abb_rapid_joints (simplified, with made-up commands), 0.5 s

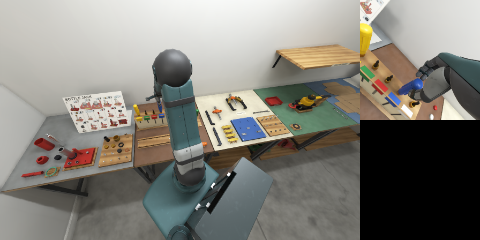R joints 27 23 115 4 0, 553 -234 252, 0 0 -100, 89 -46 0, 36, tips 15 21 124, 21 72 126, 4 72 126. Torso joints 721. Base. Head -46 52. Camera -7 119 866, 43 -44 -79, -72 -70 0
MoveAbsJ [27.0,23.4,115.4,4.1,0.3], v10, fine, tool0;
g_MoveTo 36.0;
Set_thumb [14.9,21.2,124.4];
Set_index [20.9,72.1,125.6];
Set_middle [3.9,72.3,125.6];
Set_torso [721.4];
Set_base [0.0,0.0,0.0];
Set_head [-45.8,51.9];

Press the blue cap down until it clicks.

MoveAbsJ [27.1,19.5,114.6,8.9,0.3], v80, fine, tool0;
g_MoveTo 37.5;
Set_thumb [15.0,20.3,124.4];
Set_index [20.9,72.8,125.6];
Set_middle [3.9,73.0,125.6];
Set_base [0.1,0.0,0.0];
Set_head [-45.7,52.0];
